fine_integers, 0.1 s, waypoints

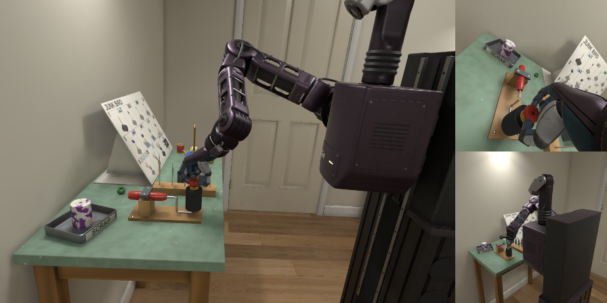R 439 -41 93, 0 0 -100, 93 -36 0, 12, tips 14 22 90, 16 56 91, 5 38 53, -8 35 47, -18 35 43. Base. Camera 338 602 400, 3 -95 -30, -100 -5 7
43872,-4101,9309,-25917,-17702,8,1219,1439,2204,9018,1573,5558,9148,530,3807,5272,-816,3545,4749,-1832,3469,4289,0,0,0

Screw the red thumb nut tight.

43864,-4080,9318,-27169,-15737,-35,0,1739,4604,7818,1973,3258,7648,529,3807,5243,-816,3646,4652,-1845,3468,4234,-29,-1,-2
